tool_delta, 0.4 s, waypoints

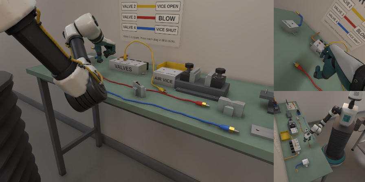R -156 236 890, 4 99 16, 38 -17 91, 20, tips 16 21 107, 17 70 108, 6 44 74, -10 41 65, -21 39 59. Base. Camera 1181, 0 41 91, 100 0 0

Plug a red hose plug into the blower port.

R515468523512537525498t500502500i500500500m500500501r500500500l500500499 B500500500
